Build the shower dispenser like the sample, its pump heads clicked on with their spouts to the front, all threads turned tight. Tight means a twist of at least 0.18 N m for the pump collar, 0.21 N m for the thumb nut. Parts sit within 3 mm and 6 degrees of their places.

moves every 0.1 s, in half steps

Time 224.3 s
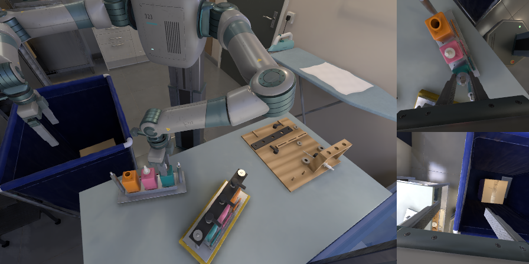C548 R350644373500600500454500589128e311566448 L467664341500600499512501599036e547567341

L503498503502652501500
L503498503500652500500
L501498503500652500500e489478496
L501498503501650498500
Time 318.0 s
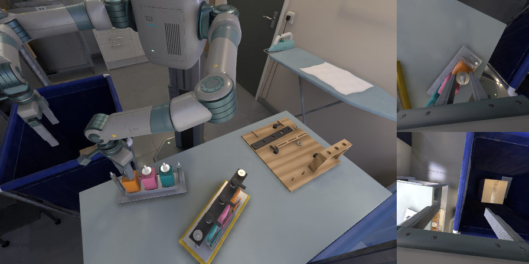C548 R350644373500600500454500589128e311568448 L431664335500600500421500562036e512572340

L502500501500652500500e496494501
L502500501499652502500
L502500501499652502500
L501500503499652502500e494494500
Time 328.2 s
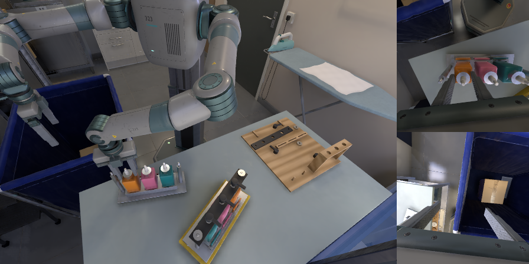C548 R350644373500600500454500589128e311567448 L430665335500600500591500541046e512570340

L504498501500348500500e496504501
L501498503500348500500
L501498503500348500500
L501498503500346500500
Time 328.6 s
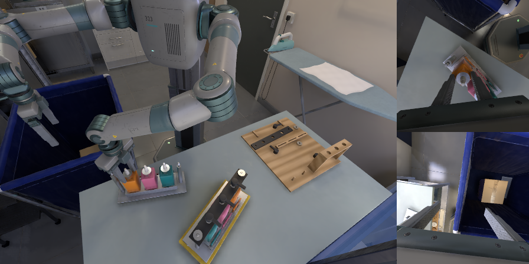C548 R350644373500600500454500589128e311568448 L431665335500600500532500595046e512570340

L502498501500346500500e499512502
L504498501500348500500
L504498501500348500500e497506501
L503498503500348500500
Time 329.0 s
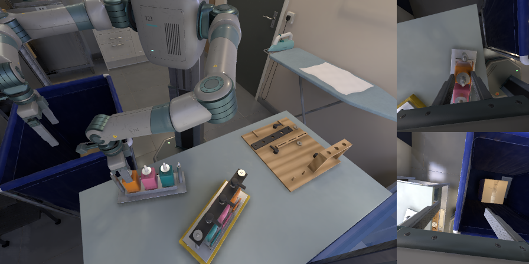C548 R350644373500600500454500589128e311567448 L431665335500600500451500587046e512572340

L501498503500348500500
L501498503500348500500e499510502
L502498501500348500500
L504498501500346500500
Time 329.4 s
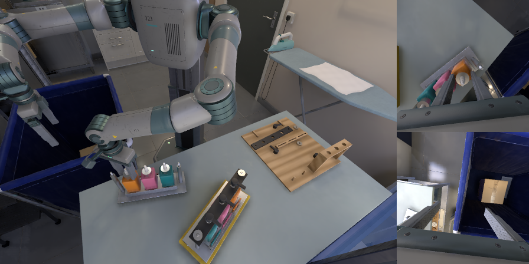C548 R350644373500600500454500589128e311567448 L430665335500600500403500523046e512573340

L504498501500346500500e499512502
L504498501499352502500
L502498501499378502500
L501500503499412502487
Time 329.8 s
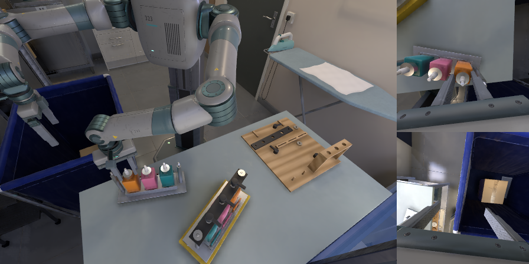C548 R350644373500600500454500589128e311567448 L431665335500600500416500446046e513575340

L501498503500464500500
L504498501500512500500e494496500
L504498501500564500500
L504498501500600500500
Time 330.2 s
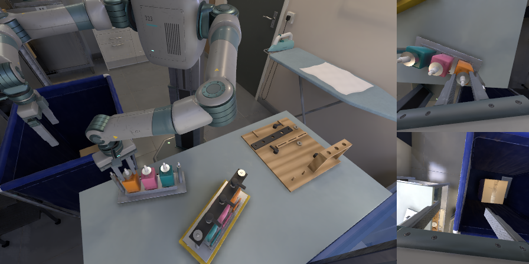C548 R350644373500600500454500589128e311567448 L431665335500600500419500441036e513575340

L502498501500624500496
L502498501500632500500e494492500
L502498501500636500500
L502498501500638500500e494490500
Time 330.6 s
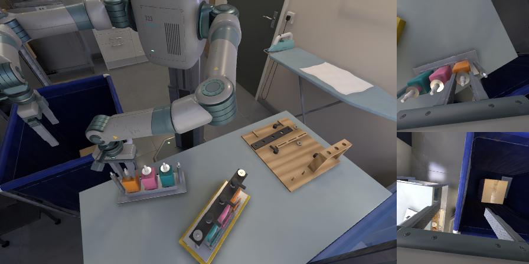C548 R350644373500600500454500589128e311567448 L431665335500600500400500506036e513574340

L502498501500638500500
L502498501499638502500e492490499
L502500501499638502500
L502500501497638501500
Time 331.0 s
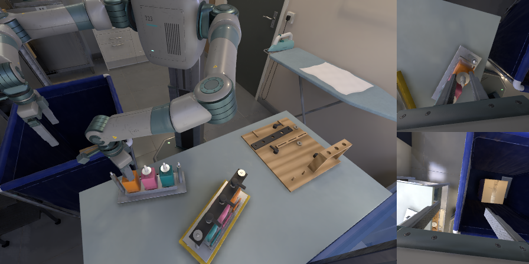C548 R350644373500600500454500589128e311567448 L431665335500600501431500573036e512572340

L501500503497638501500
L501500503498638499500e496494501
L502498501500638500500
L502498501500638500500
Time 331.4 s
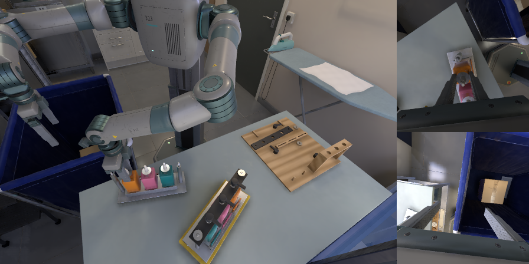C548 R350644373500600500454500589128e311567448 L430665335500600500500500600036e512571340

L504498501500638500500e494494500
L504498501499636502500
L504498501499630502500
L502498501499620502500e494494500
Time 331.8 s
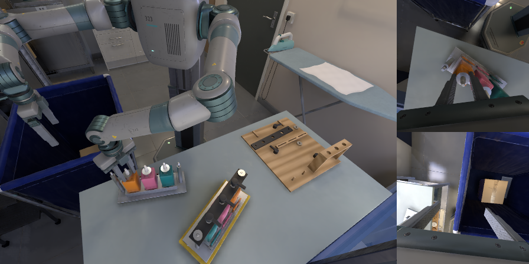C548 R350644373500600500454500589128e311568448 L431665335500600500567500575036e512570340

L502498501500606500500
L501498503500592500500
L502498501498574499500
L502498501500558500500
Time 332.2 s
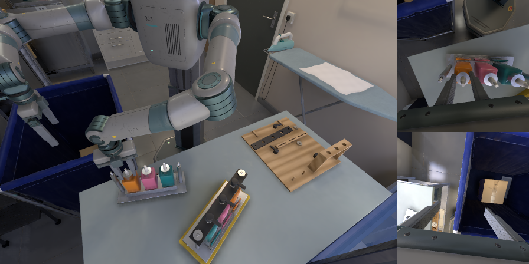C548 R350644373500600500454500589128e311567448 L431665335500600500593500536037e511569340

L502498501499538502500
hold
hold
hold
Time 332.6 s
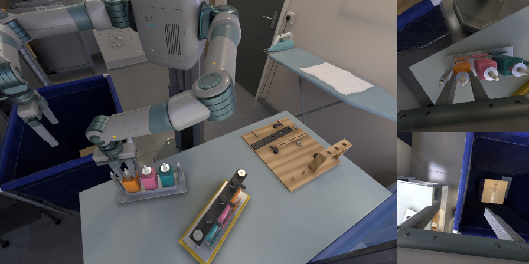C548 R350644373500600500454500589128e311567448 L431665335500600500599500516036e511569340

hold
L503498503500502500500
L503498503500502500512
hold
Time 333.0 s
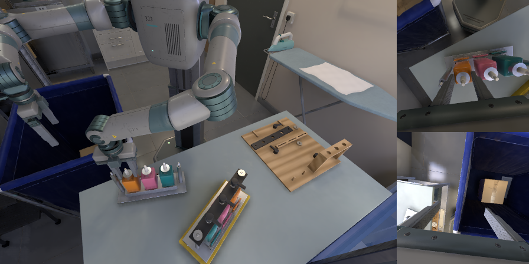C548 R350644373500600500454500589128e311567448 L431665335500600500599500516048e511569340

hold
hold
hold
L502498501
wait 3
L503472503
